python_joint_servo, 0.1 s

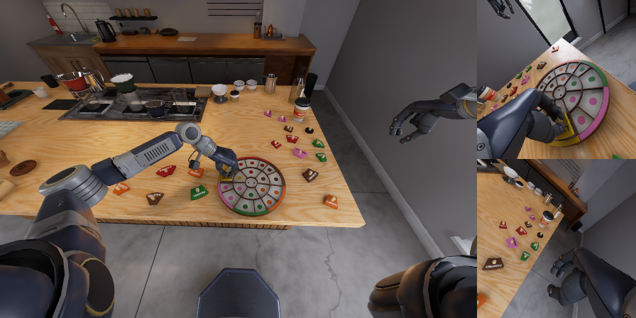R joints 70 76 -39 85 65 -100 -2, 484 -463 1221, 0 0 -100, 100 0 0, 20, tips 15 29 124, 24 64 125, 6 64 125, -10 40 66, -21 39 60. L joints 38 71 -86 84 97 -65 -48, 483 58 1000, 0 -1 -100, -6 100 -1, 6, tips 15 -34 125, 24 -53 126, 6 -57 126, -10 -40 65, -21 -39 58. Torso joints 673. Base. Camera 111 1 1531, 65 2 -76, 3 -100 0
right.servo_j([1.220, 1.324, -0.686, 1.484, 1.141, -1.738, -0.039])
right.gripper.move(0.020)
right.move_thumb(0.015, 0.029, 0.124)
right.move_index(0.024, 0.064, 0.125)
right.move_middle(0.006, 0.064, 0.125)
right.move_ring(-0.010, 0.040, 0.066)
right.move_little(-0.021, 0.039, 0.060)
left.servo_j([0.661, 1.233, -1.504, 1.462, 1.693, -1.127, -0.831])
left.gripper.move(0.006)
left.move_thumb(0.015, -0.034, 0.125)
left.move_index(0.024, -0.053, 0.126)
left.move_middle(0.006, -0.057, 0.126)
left.move_ring(-0.010, -0.040, 0.065)
left.move_little(-0.021, -0.039, 0.058)
torso.move(0.673)
base.move(0.000, 0.000, 0.000)

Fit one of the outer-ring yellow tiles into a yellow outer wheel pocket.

right.move_ring(-0.010, 0.041, 0.066)
left.servo_j([0.661, 1.215, -1.513, 1.454, 1.682, -1.117, -0.844])
left.gripper.move(0.004)
left.move_thumb(0.015, -0.035, 0.124)
left.move_index(0.024, -0.054, 0.125)
left.move_middle(0.006, -0.056, 0.125)
left.move_ring(-0.010, -0.040, 0.064)
left.move_little(-0.021, -0.039, 0.059)
